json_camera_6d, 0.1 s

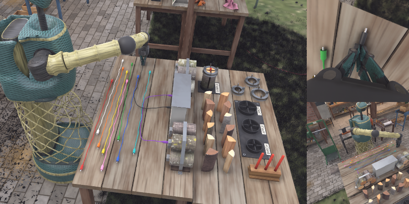R -82 -325 2397, -5 73 68, 100 9 -3, 5. Base. Camera 1405, 5 -73 -68
{"arm": {"position": [-0.082, -0.325, 2.397], "rotation": [0.085, -0.673, 0.735, 0.995, 0.092, -0.031], "gripper": 0.005}, "base": [0.000, 0.000, 0.000]}

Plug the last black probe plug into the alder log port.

{"arm": {"position": [-0.082, -0.328, 2.394], "rotation": [0.089, -0.671, 0.736, 0.995, 0.095, -0.034], "gripper": 0.000}, "base": [0.000, 0.000, 0.000]}
